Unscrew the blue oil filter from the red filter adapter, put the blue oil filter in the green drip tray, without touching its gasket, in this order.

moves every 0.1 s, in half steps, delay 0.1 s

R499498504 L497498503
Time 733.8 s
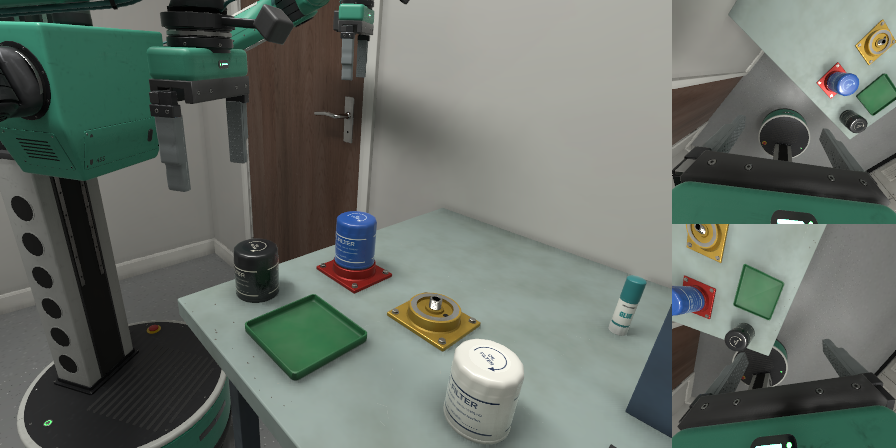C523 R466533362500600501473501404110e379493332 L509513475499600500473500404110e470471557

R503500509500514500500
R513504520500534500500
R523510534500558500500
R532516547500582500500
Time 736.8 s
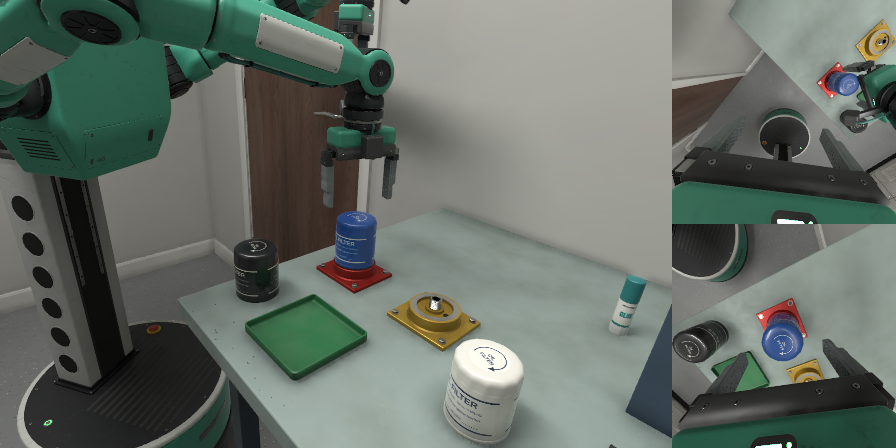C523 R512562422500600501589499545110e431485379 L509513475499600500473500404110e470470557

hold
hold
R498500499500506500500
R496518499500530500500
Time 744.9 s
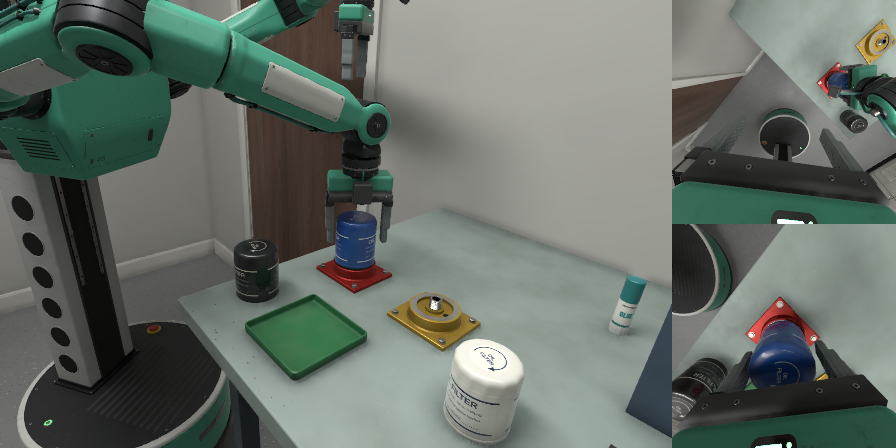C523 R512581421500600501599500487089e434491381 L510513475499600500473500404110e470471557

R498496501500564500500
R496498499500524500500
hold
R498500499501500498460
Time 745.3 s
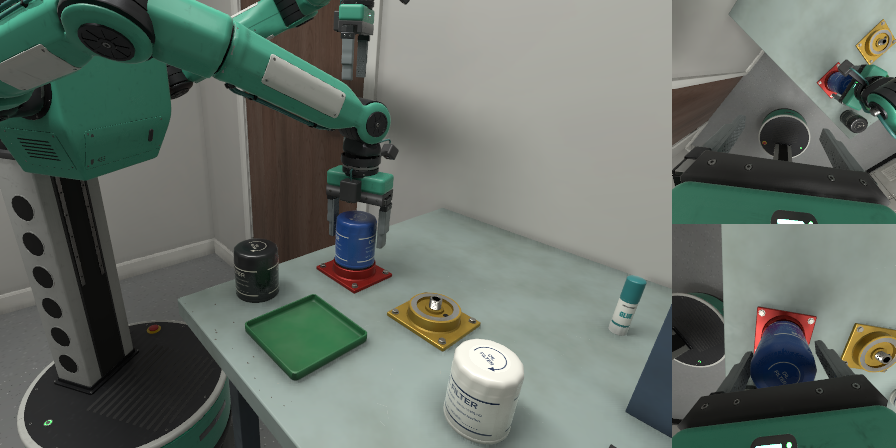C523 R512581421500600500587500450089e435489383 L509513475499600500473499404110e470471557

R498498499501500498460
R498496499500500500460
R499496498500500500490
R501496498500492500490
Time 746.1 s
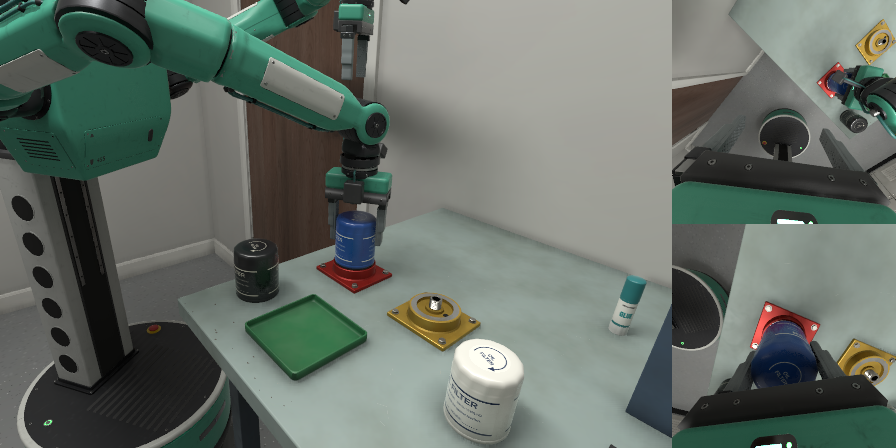C523 R512581421500600501600500491075e434493380 L509513475499600500473500404110e470471557

R501494498500384500500
R501494498500386500500
R500494500500384500500
R502492501500384500500e504518499
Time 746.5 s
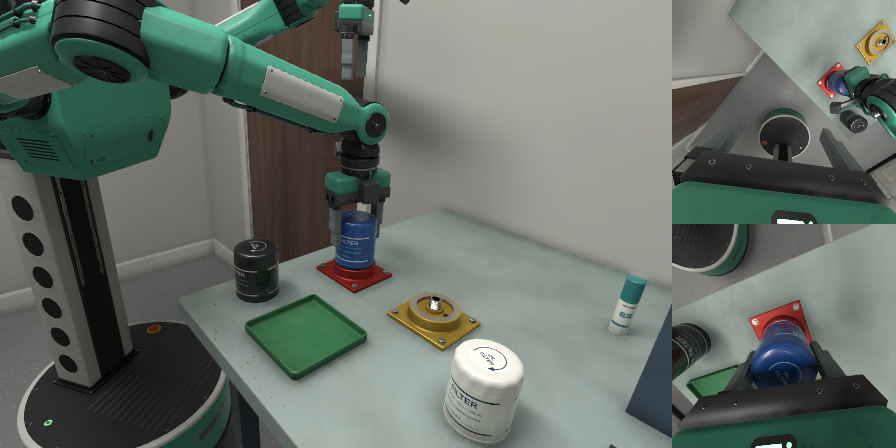C523 R511581421500600501574499567075e434497377 L509513475499600500473500404110e470471557

R502492501498384499500
R502492501498386499500
R502492501498386499500
R502492501498386499500
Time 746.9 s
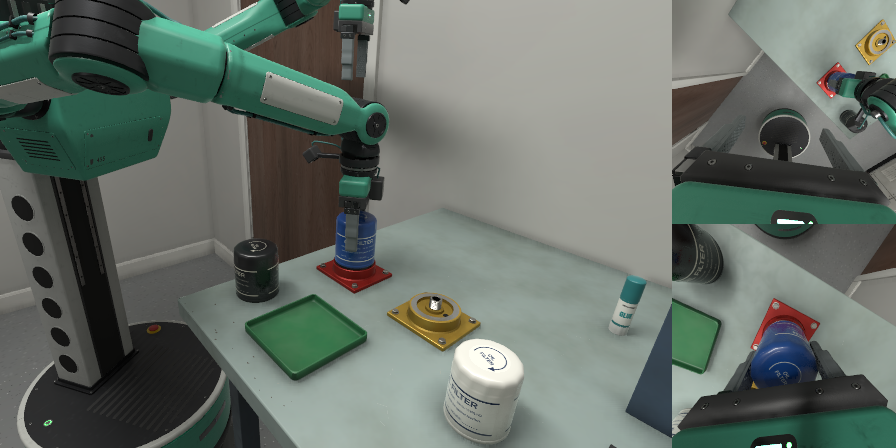C523 R511581421500600501510499599075e434499376 L509513475499600500473500404110e470471557

R501490502498386499500
R501490502498384499500
R501490502498384499500e505510506
R501490502498386499500e505510506
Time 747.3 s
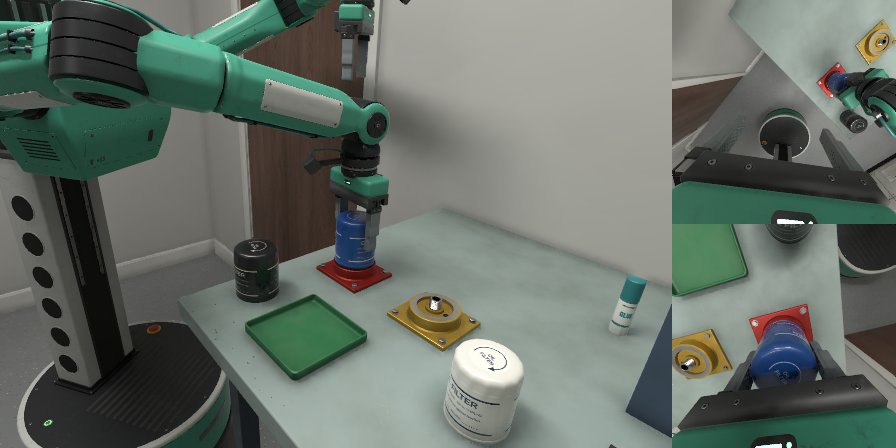C523 R511581421500600501426499567075e433503374 L510513475499600500473500404110e470471557

R501490504498386499500e505510506
R501490504498384499500
R501490504498384499500
R501490504500386500500
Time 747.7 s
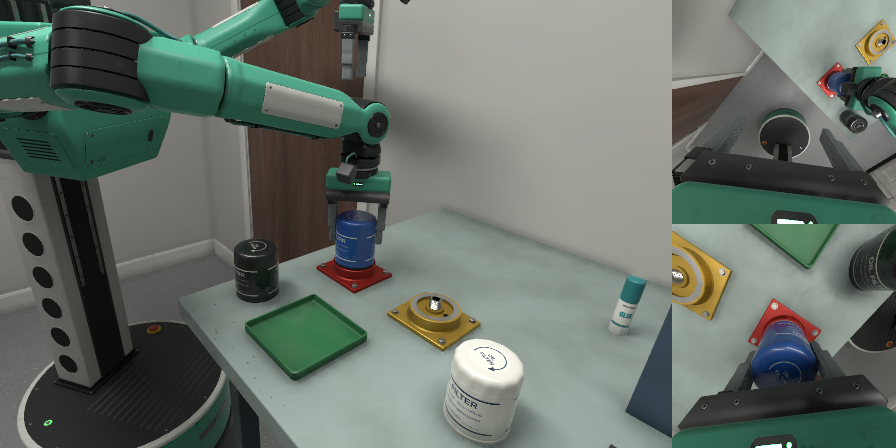C523 R512581421500600501400500501075e433505374 L510513475499600500473500404110e470470557

R501490504500386500500
R501490504500384500500
R499490504500386500500e503504505
R499490504500384500500
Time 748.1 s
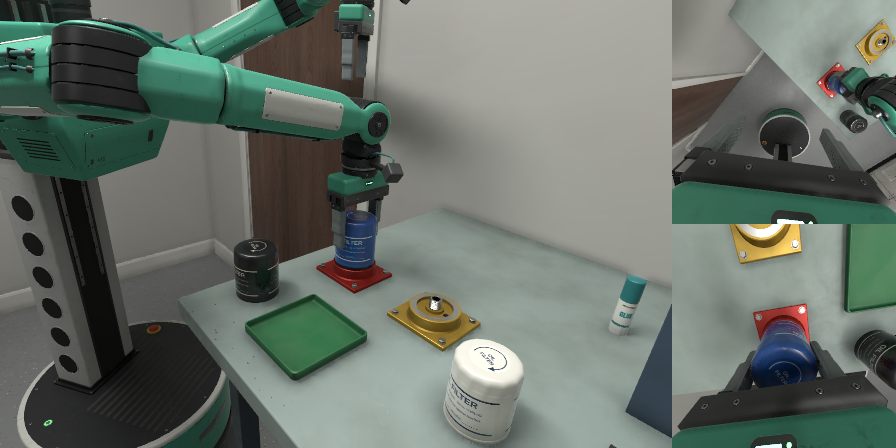C523 R512581421500600501440501420075e433508373 L509513475499600500473500404110e470471557

R499490504500384500500
R499490504500394500500
R499490504500432500500
R499490504500474500500
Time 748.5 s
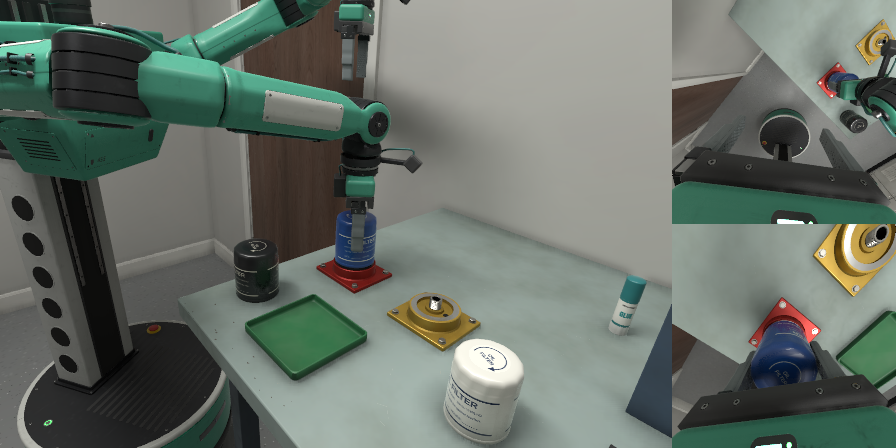C523 R512580421500600501507501400075e433509373 L510513475499600500473500404110e470471557

hold
hold
R499494504500500500514
R499498504500508500500
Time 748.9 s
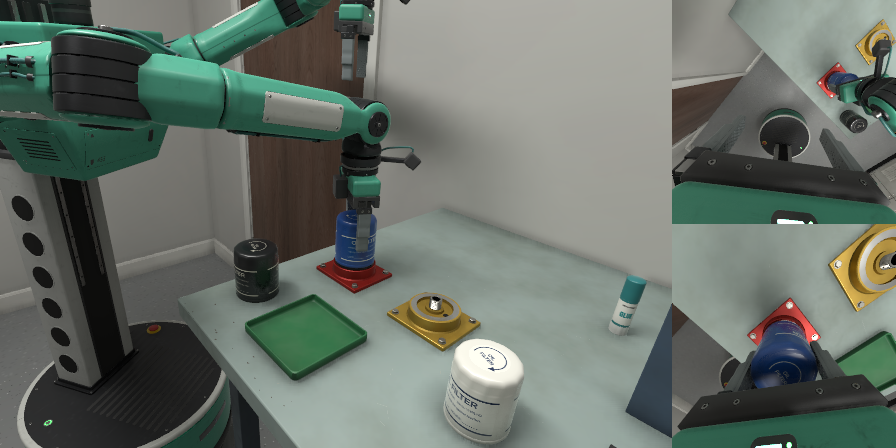C523 R512580421500600501519501402076e433509373 L510513475499600500473500404110e470470557

R498500501500546500500
R498502499500588500500
R498500499500608500500
R496498499500614500500e502488507
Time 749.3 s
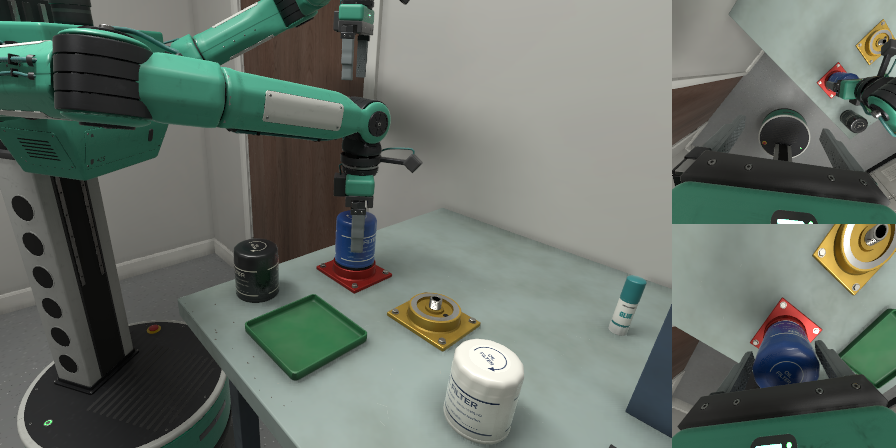C523 R512580421500600501486501401089e433509373 L509513475499600500473499404110e470471557

R496498499500614500500
R498496499500612500500
R498498501501612498500
R498498499501614498500
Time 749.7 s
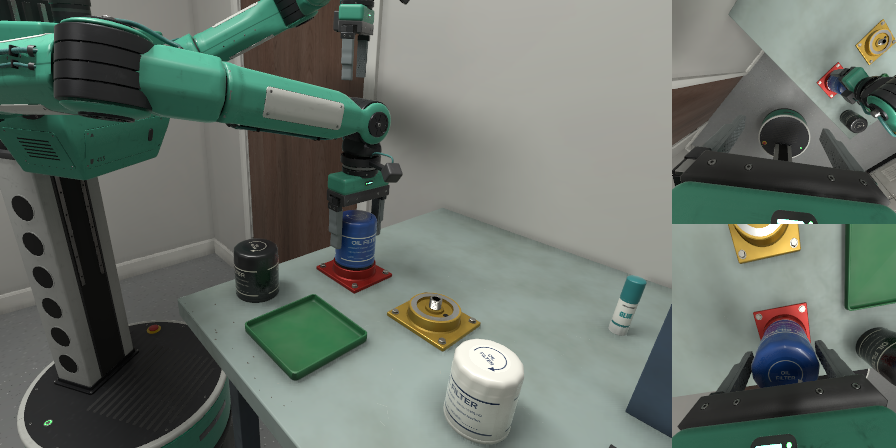C523 R512581421500600501417500444089e434507374 L509513475499600500473500404110e470470557

R498498499500612500500
R498498499500612500500e505488512
R498498499501614498500
R498496501501614498500
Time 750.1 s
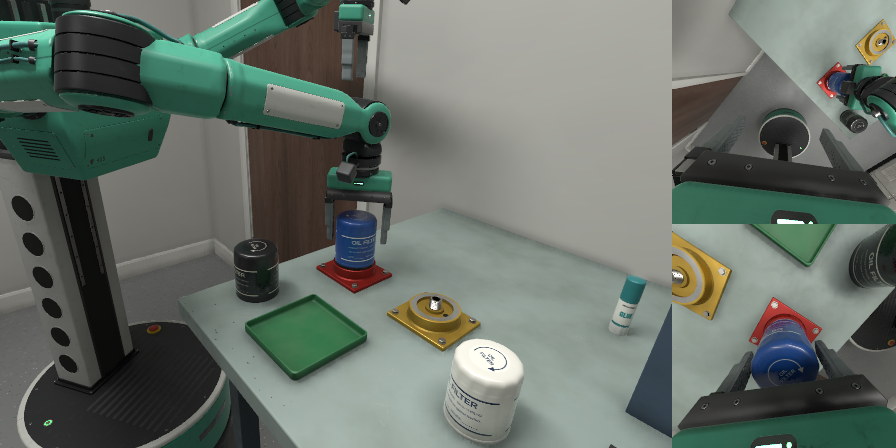C523 R512581421500600501406500534089e434504375 L510513475499600500473500404110e470471557

R496498501500612500500
R498498499500612500500
R498498499501612498500e503490509
R498496501501614498500
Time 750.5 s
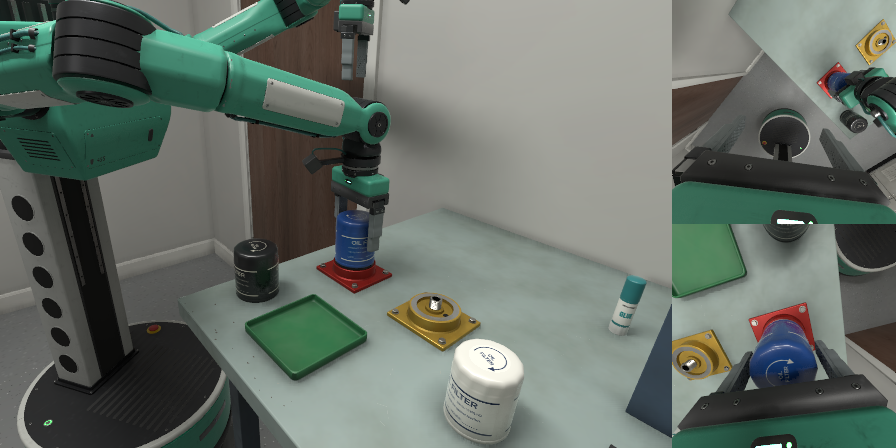C523 R512581421500600501462499592089e434501376 L510513475499600500473500404110e470471557

R498496501500614500500
R498498499500614500500
R498498499501614498500e505488512
R498498499501614498500
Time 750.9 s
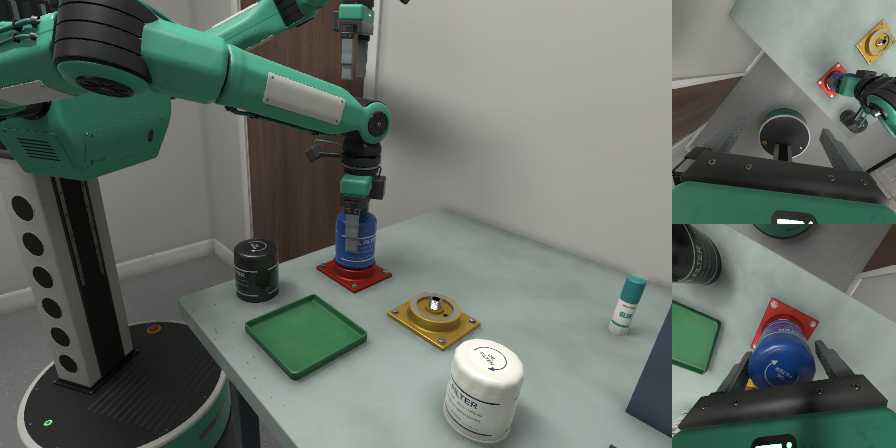C523 R512581421500600501543499590089e434498377 L509513475499600500473500404110e470471557

R496498499500612500500
R498498499500612500500e504486516
R498496499501614498500
R498496499501614498500
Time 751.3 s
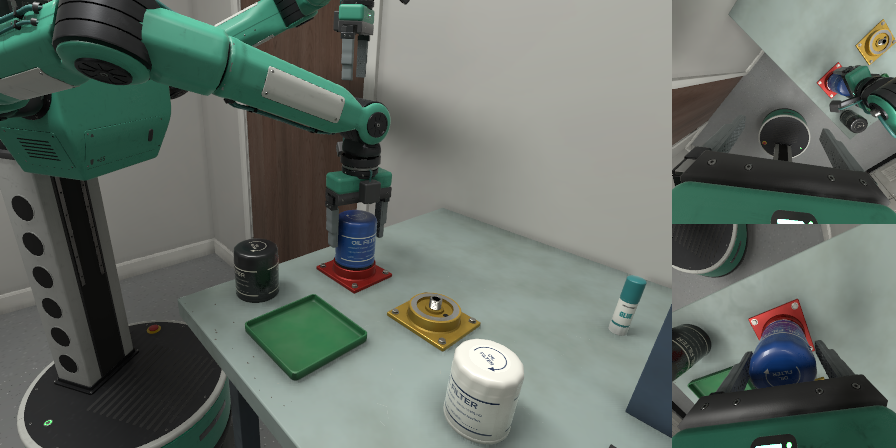C523 R512581421500600501592500539089e434495379 L509513475499600500473500404110e470471557

R498498499500612500500
R498498499502604501500
R498498501500566500500
R498498501500526500500
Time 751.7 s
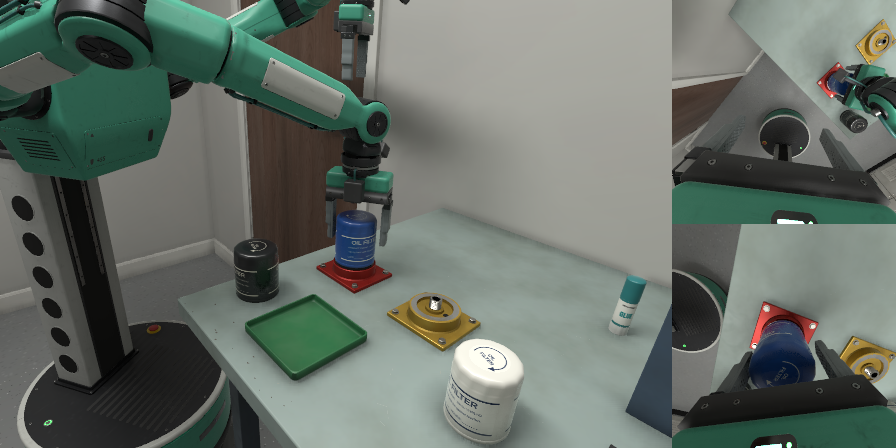C523 R512581421500600501592500460089e434491381 L509513475499600500473500404110e470471557

hold
R496498499500500500460
R496498499500500500460
R498498499500500500460
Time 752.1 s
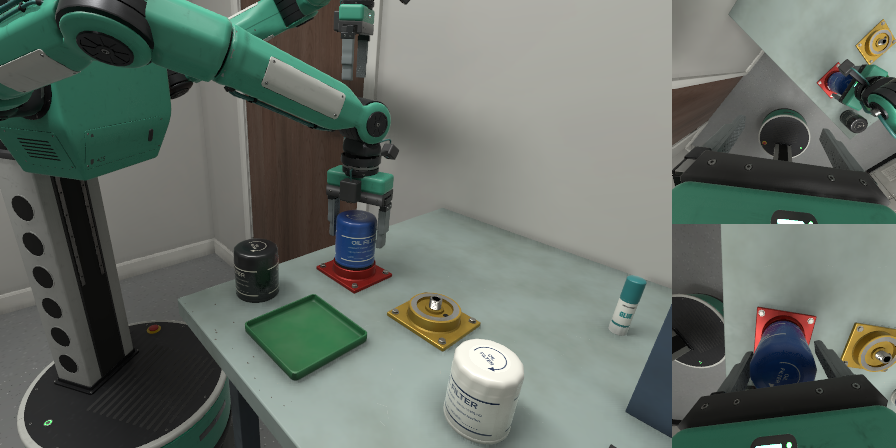C523 R512581421500600501586501450075e434491381 L509513475499600500473500404110e470471557

R501498498501500498490
R501498498501492498490
R501496498500452500490e502508501
R501496498500410500500
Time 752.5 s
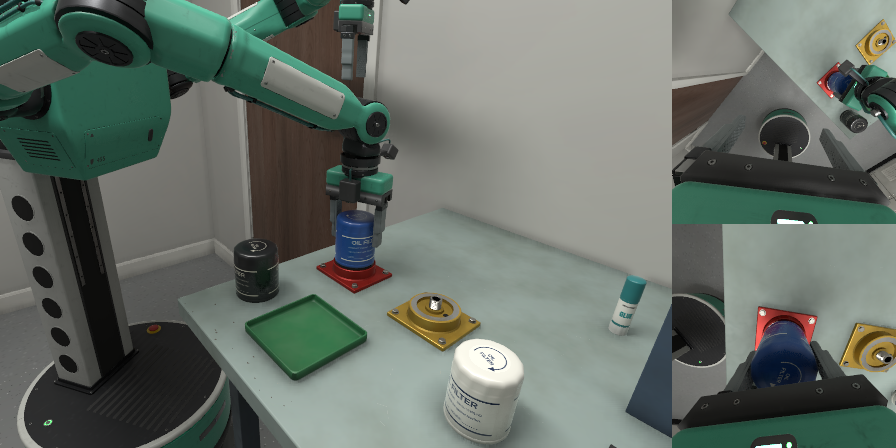C523 R512581421500600501587501451075e434491381 L509513475499600500473499404110e470471557

R501496498500390500500
R501496498500386500500
R501494498500386500500
R501494498500384500500
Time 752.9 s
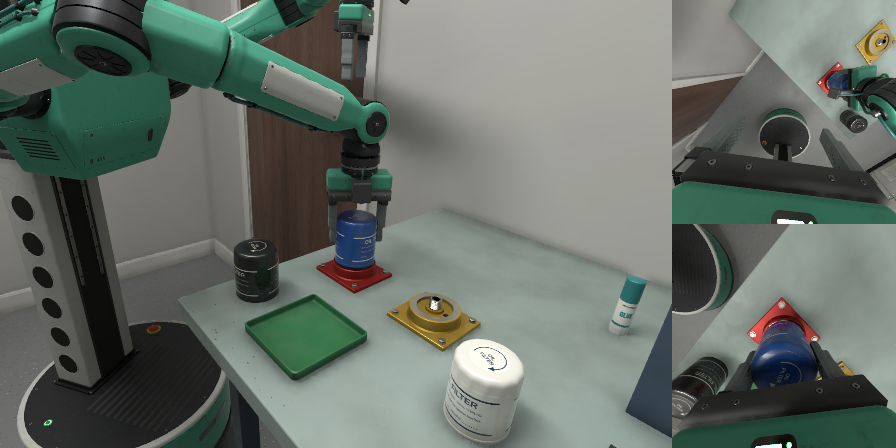C523 R512581421500600501598500521075e434494379 L509513475499600500473500404110e470470557

R501494498498384499500
R502494499498386499500
R502492501498384499500e504516501
R502492501498384499500e504516501
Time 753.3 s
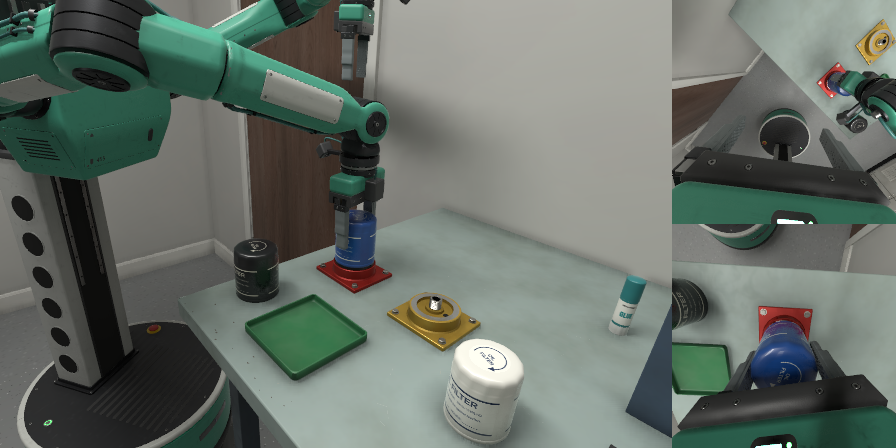C523 R511580421500600501551499586075e434498376 L509513475499600500473500404110e470470557

R502492501498386499500e504516501
R502492501498384499500e504516501
R504490501498386499500e505516504
R503490503498386499500e505516504
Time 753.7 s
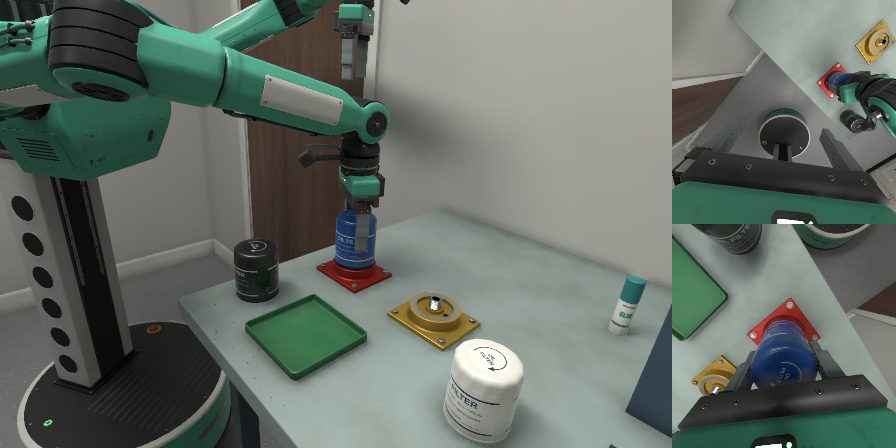C523 R511580421500600501470499595075e433501375 L509513475499600500473500404110e470471557

R503490503498386499500e503514503
R503490503498386499500e503516503
R501490504498384499500e503514503
R501490504500386500500e503514503
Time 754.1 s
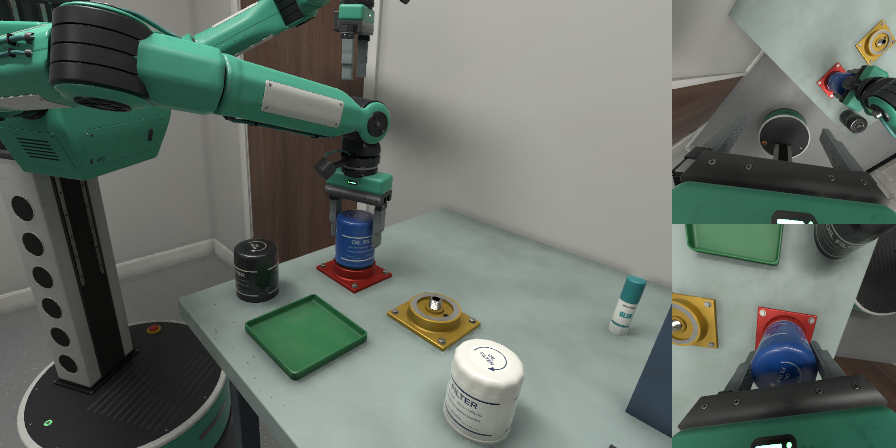C523 R511580421500600501409499542075e433504374 L509513475499600500473500404110e470471557

R501490504500386500500e505510506
R501490504500386500500
R501490504500386500500
R500490506500384500500
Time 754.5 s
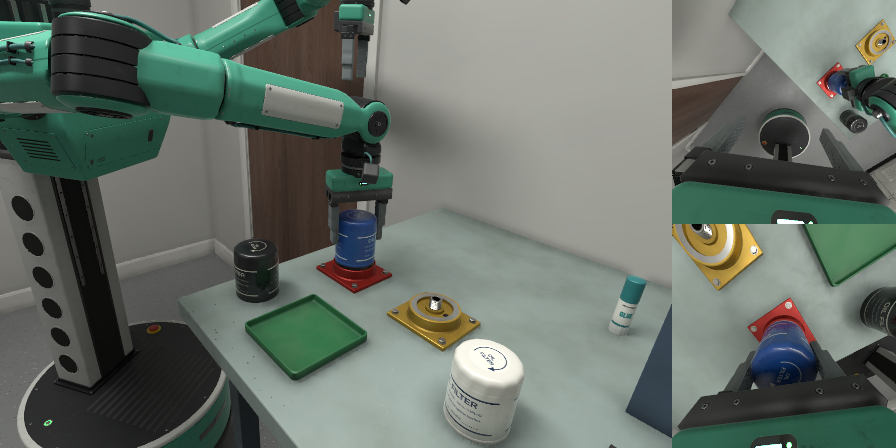C523 R512580421500600501408500461075e433506373 L510513475499600500473500404110e470471557

R498490506500386500500
R498490506500384500500
R499490504500384500500
R499490504500392500500e506506508
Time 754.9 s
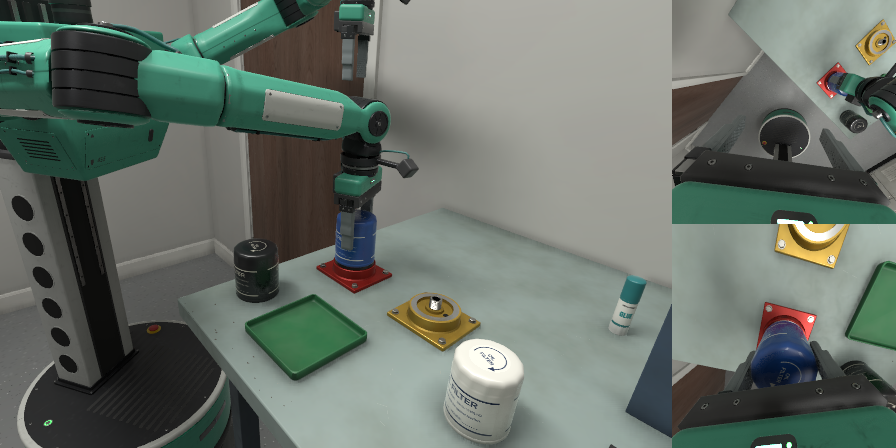C523 R512580421500600501477501403075e433509372 L510513475499600500473500404110e470471557

R499490504500430500500
hold
hold
hold
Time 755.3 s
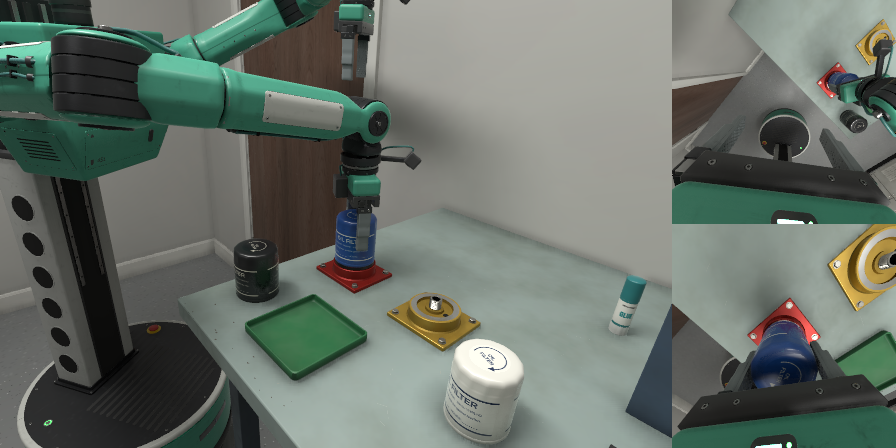C523 R512580421500600501518501402075e433509372 L510513475499600500473500404110e470471557

R497494503500500500514
R497498503500508500500
R498500501500546500500
R498502499500588500500
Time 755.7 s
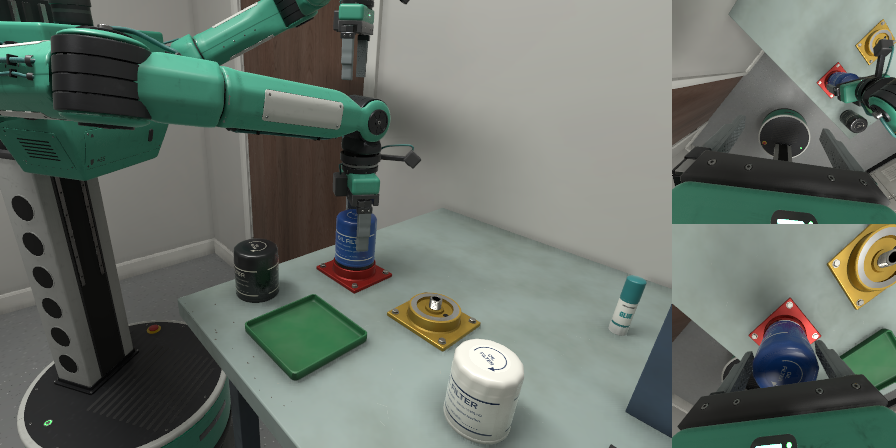C523 R512580421500600501504501400089e433509373 L509512475499600500473500404110e470471557

R498500499500608500500
R498498499500612500500e502492507
R498498499500614500500
R498498499500614500500
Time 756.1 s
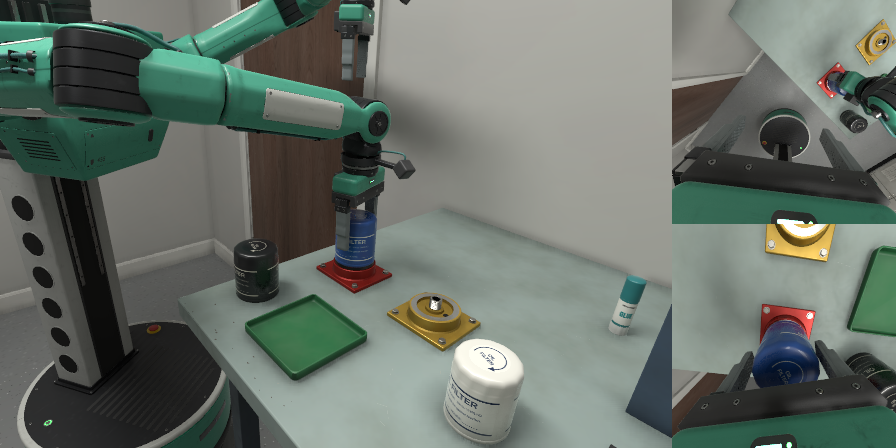C523 R512580421500600501439501421089e433508373 L510513475499600500473500404110e470471557

R498498499500614500500
R498498499501614498500
R498498501501612498500e502488507
R496498501501612498500
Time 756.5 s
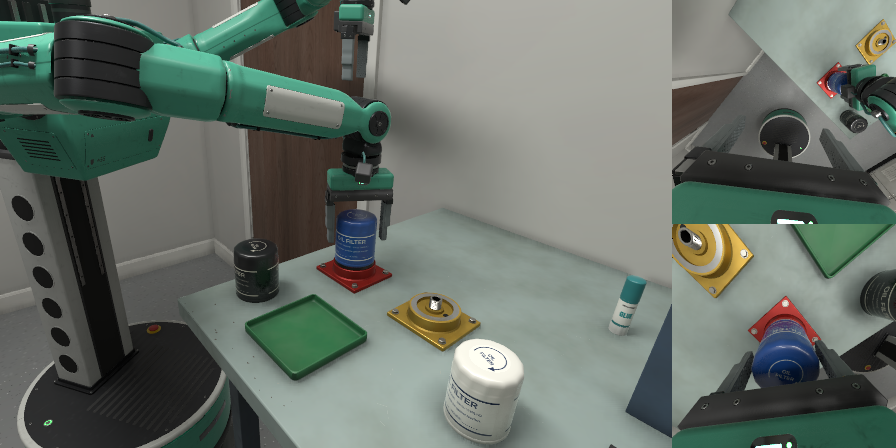C523 R512580421500600501400500504089e434505374 L510513475499600500473500404110e470471557

R496496499500612500500
R498498499500614500500
R500498500500614500500
R498498501501612498500e503490509
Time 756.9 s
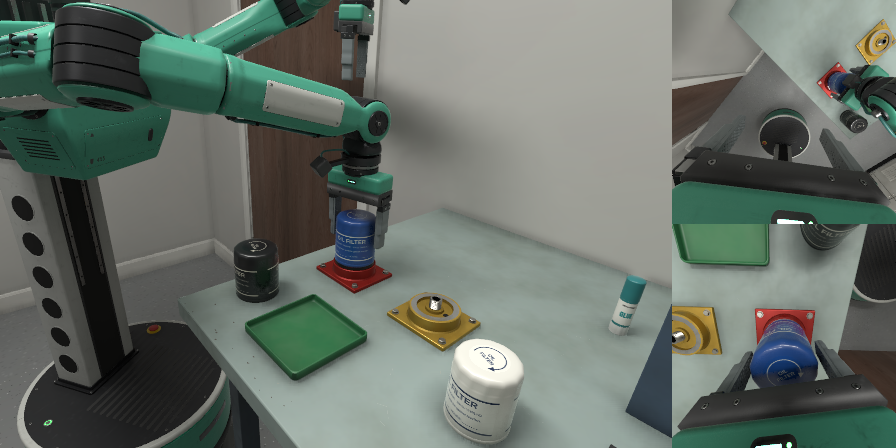C523 R512580421500600501436499576089e434503375 L510513475499600500473500404110e470470557

R498496501501612498500
R496496499500612500500
R498496499500612500500e503488511
R498500499501614498500
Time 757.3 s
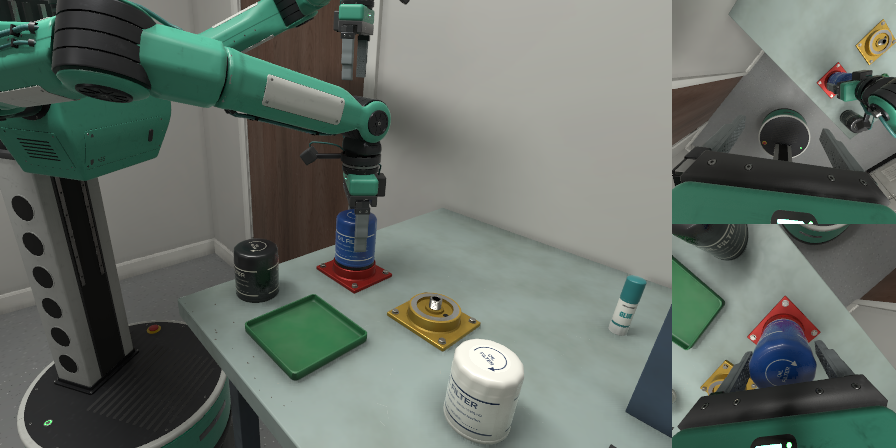C523 R512580421500600501502499600089e434501376 L509513475499600500473500404110e470471557

R498498501501614498500
R498498499500614500500
R498496499500612500500e506486516
R496498499500614500500
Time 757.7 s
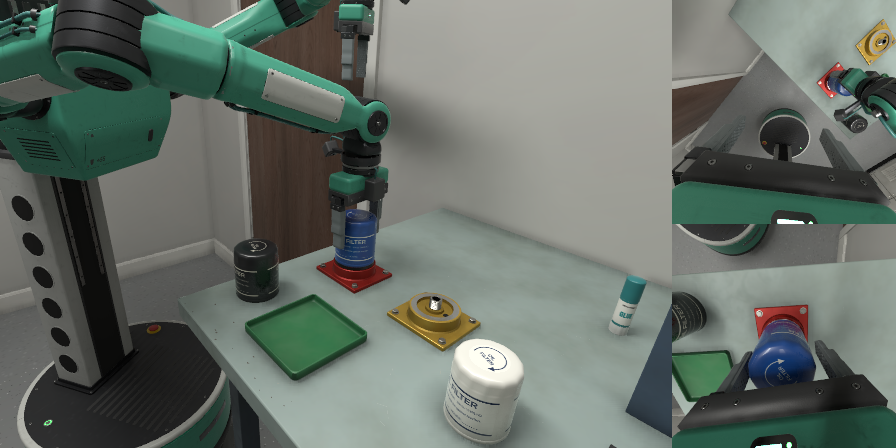C523 R512580421500600501582500557089e434496378 L509513475499600500473500404110e470471557

R498498501501612498500
R498498499501612498500
R498498499500612500500
R498496499500608500500e504484520
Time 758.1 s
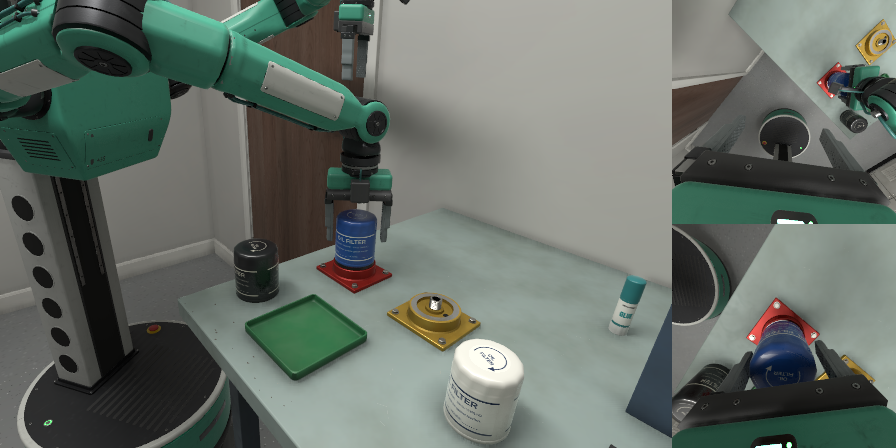C523 R512580421501600501599499488089e434494379 L509513475499600500473500404110e470471557

R498496501500568500500
hold
hold
R498498499500500500460
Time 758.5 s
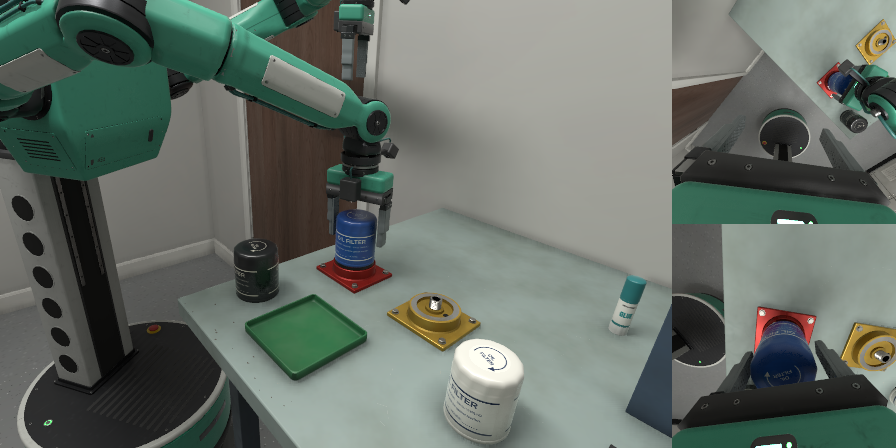C523 R512580421500600500587500450089e434491382 L509513475499600500473499404110e470471557

R498498499500500500460
R498498499501500498460
R499498498501500498490
R499498498501492498490
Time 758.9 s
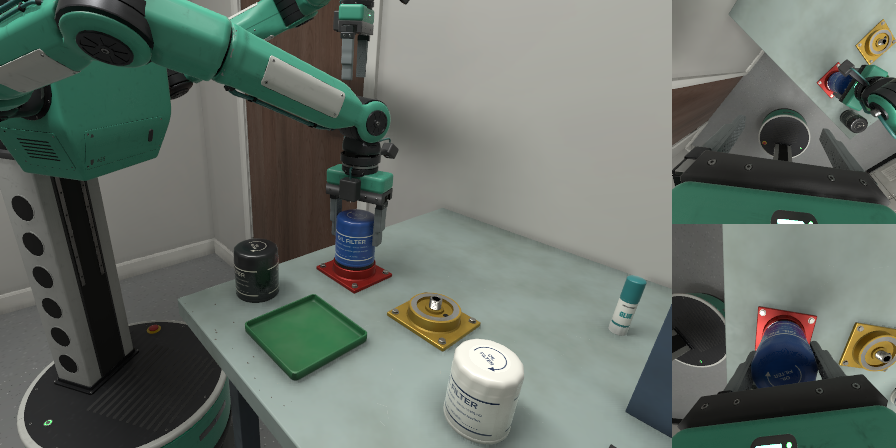C523 R512580421500600501587501450075e434491382 L509513475499600500473499404110e470471557

R499498498500454500490
R499498498500412500500
R501496498500390500500
R501496498500386500500
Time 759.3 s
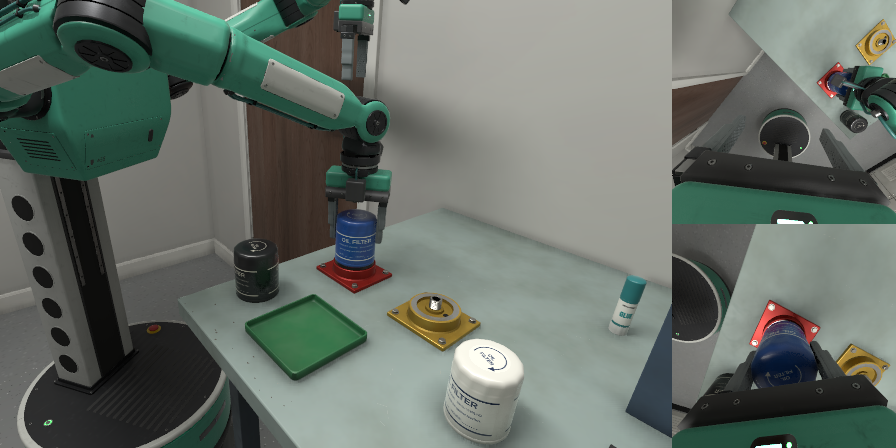C523 R512580421500600501600500490075e434492380 L509513475499600500473499404110e470471557

R501496498500386500500
R501496498500386500500
R501494498500386500500e503518497
R502494499500386500500
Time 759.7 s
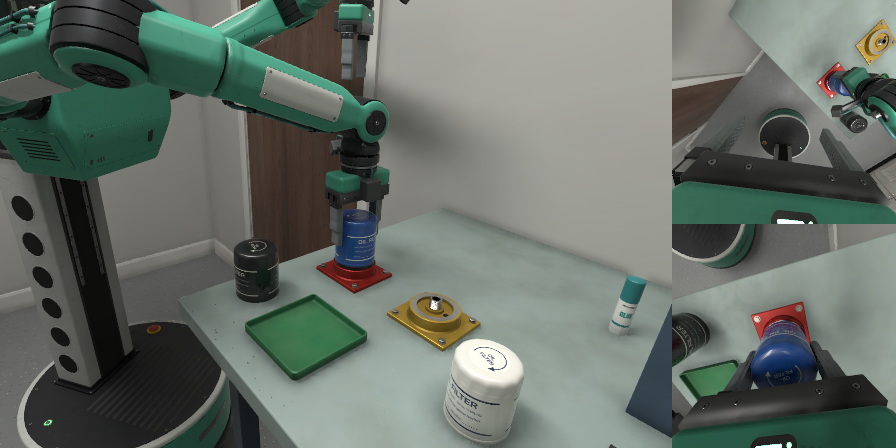C523 R511580421500600501567499574075e434497377 L509513475499600500473500404110e470471557

R502494499500384500500
R502494501498384499500
R502492501498386499500
R504492501498384499500
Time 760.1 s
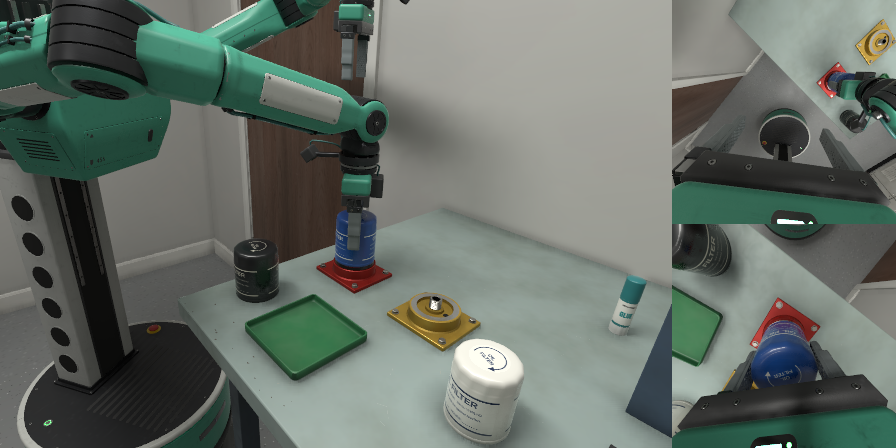C523 R511580421500600501501499600075e433500375 L509513475499600500473500404110e470471557

R504492501498384499500e507512506
R503490503498386499500
R503490503498386499500
R503490503498386499500
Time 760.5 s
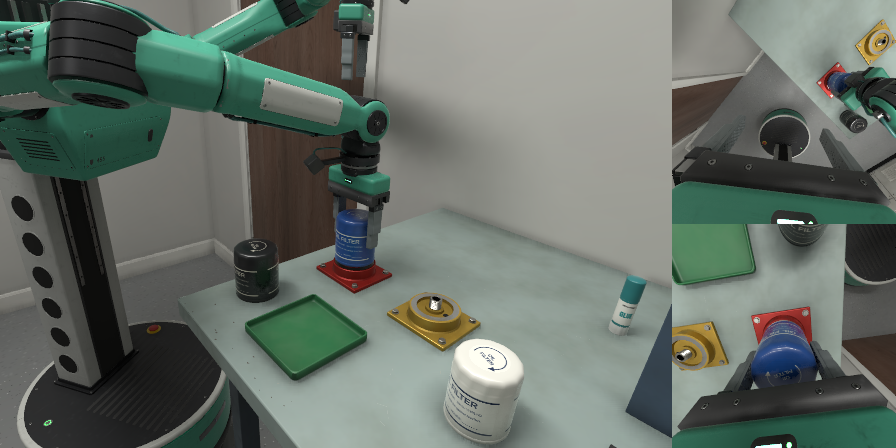C523 R511580421500600501426499568075e433503374 L509513475499600500473500404110e470471557

R503490505498384499500
R501490504498384499500
R501490504500386500500
R500490506500384500500e503506505
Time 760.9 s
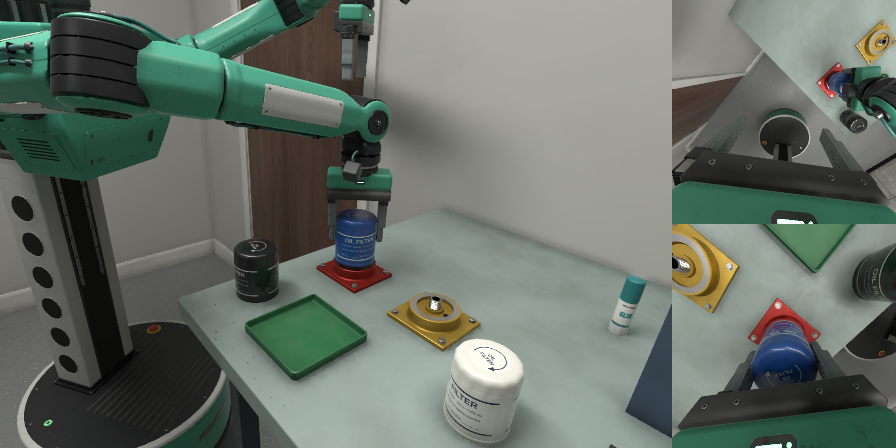C523 R512580420500600501400500491075e433506373 L510513475499600500473500404110e470471557

R500490506500386500500
R500490506500384500500
R498490506500386500500
R498490506500386500500
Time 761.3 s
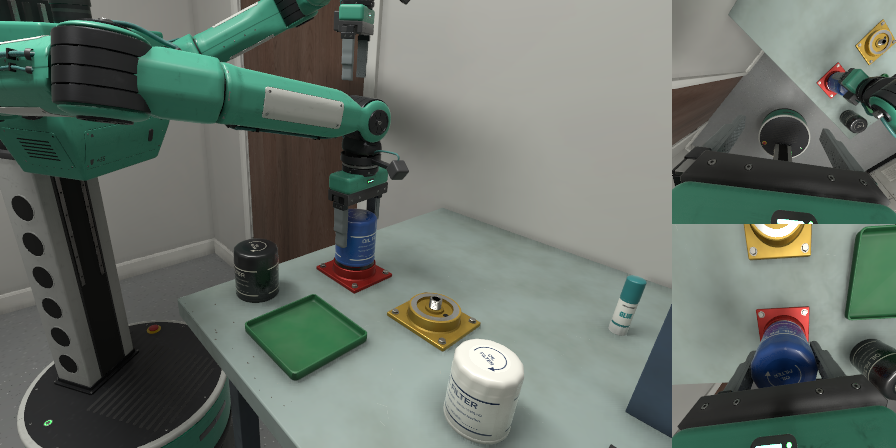C523 R512580421500600501440501420075e433507373 L510513475499600500473500404110e470470557

R498490506500384500500
R499490504500394500500
R497490503500432500500
R497490503500474500500
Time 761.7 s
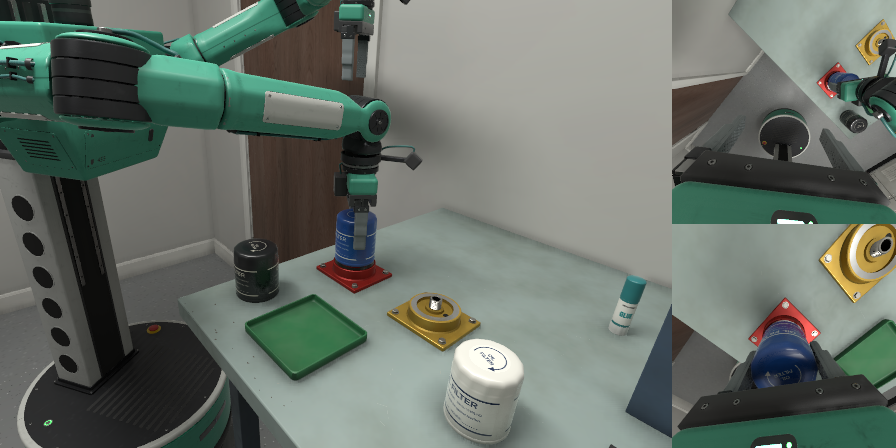C523 R512580421500600501516501401075e433510372 L510513475499600500473500404110e470470557

R497490503500494500500
hold
hold
R497494503500500500514
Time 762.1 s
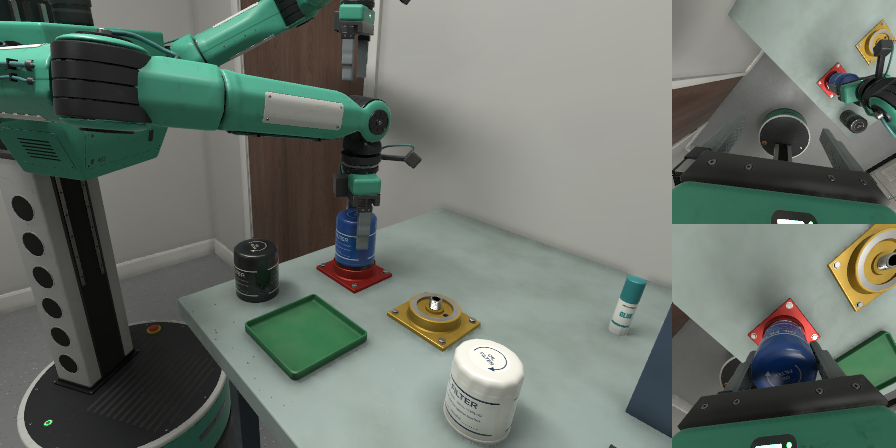C523 R512580421500600501518501402075e433510372 L510513475499600500473500404110e470470557

R497498503500508500500
R498500501500546500500e507498511
R498504499500588500500
R498500499500608500500
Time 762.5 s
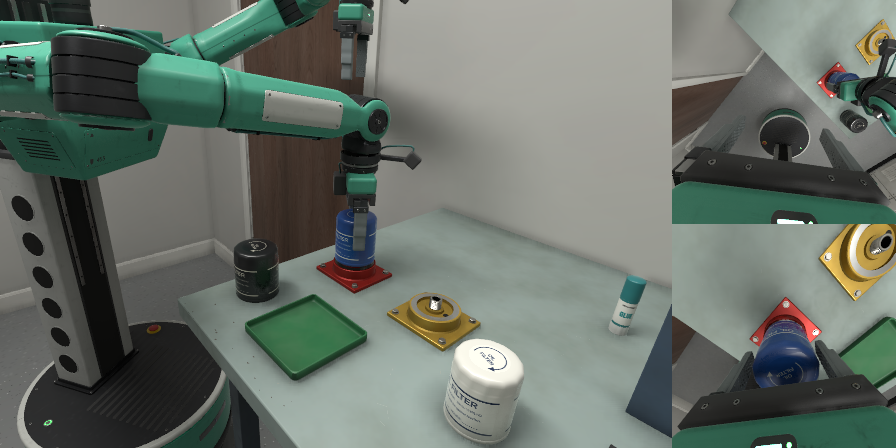C523 R512580421500600501486501401089e433509373 L509513475499600500473499404110e470471557

R498500499500612500500
R498498499500612500500e502494507
R496498499500612500500
R496498499501614498500
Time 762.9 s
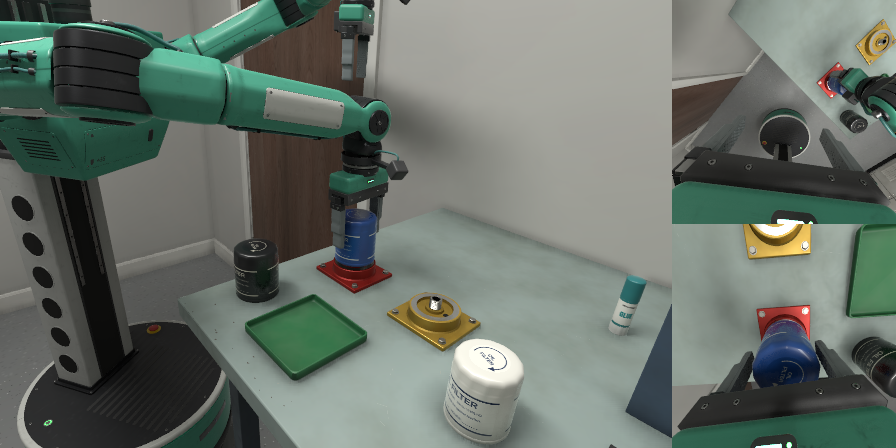C523 R512580421500600501417500444089e434507373 L509513475499600500473500404110e470471557

R498498499501614498500e504492507
R498498499500614500500
R498496501500612500500
R498498501501614498500
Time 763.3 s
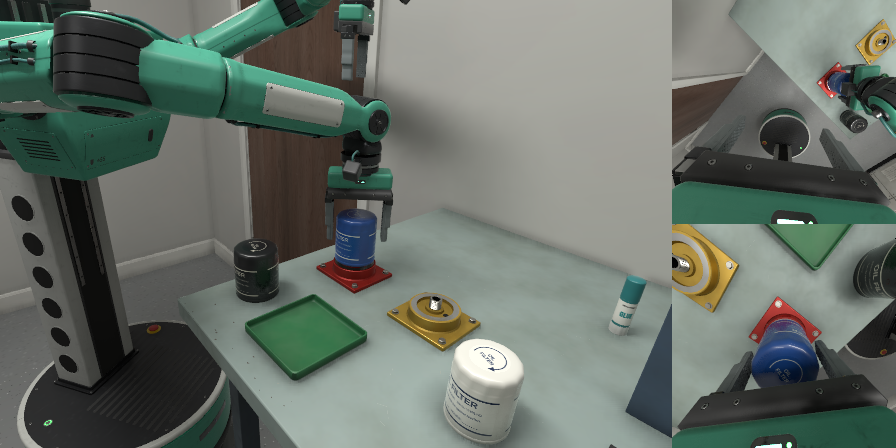C523 R512580421500600500403500524089e434505374 L510513475499600500473500404110e470471557

R498498499501612498500e505490510
R498498499501612498500
R498496499501612498500
R496498501502612501500
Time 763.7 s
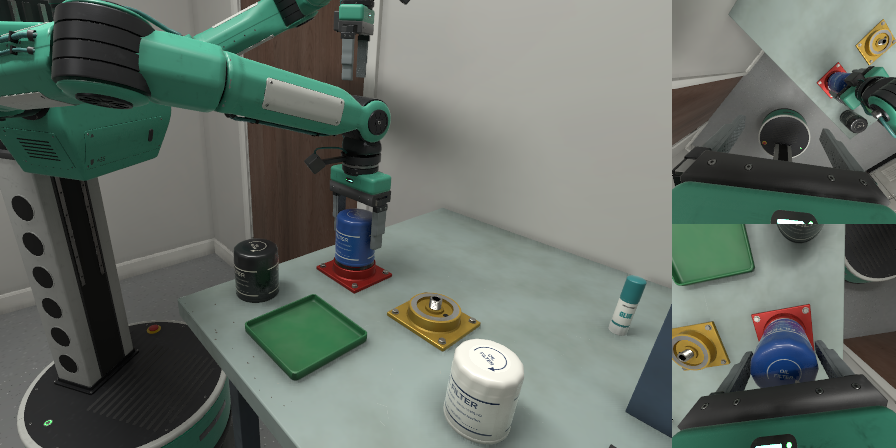C523 R512580421501600501452500588089e434502375 L509513475499600500473500404110e470471557

R498498499502614501500
R498498499500612500500e504484514
R498496501500612500500
R498496501500612500500
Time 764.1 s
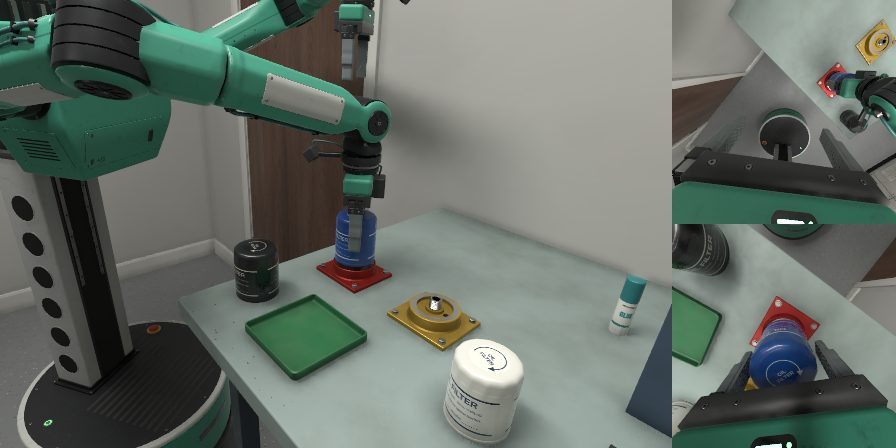C523 R512580421500600501522499598089e434500376 L510513475499600500473500404110e470471557

R498498499501614498500
R498498499501612498500
R496498499500614500500
R498498499500614500500
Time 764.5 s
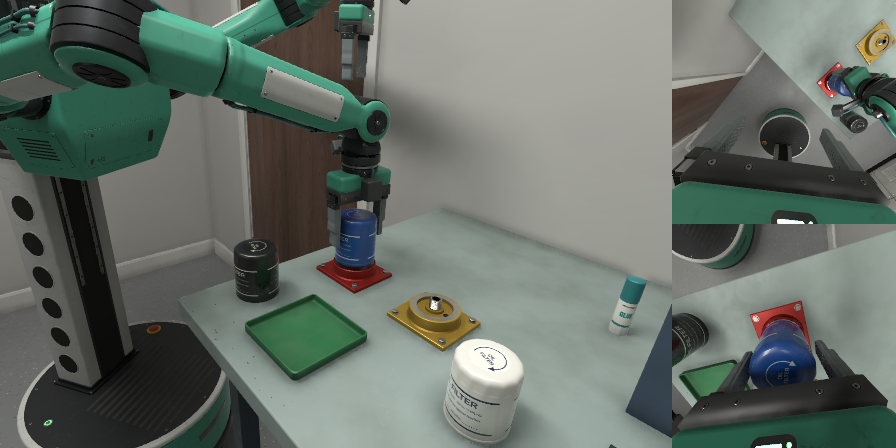C523 R512580421501600501587499549089e434497377 L509513475499600500473500404110e470471557

R498498499500612500500
R498498499500614500500e506484521
R498498501500606500500
R498496499500566500500
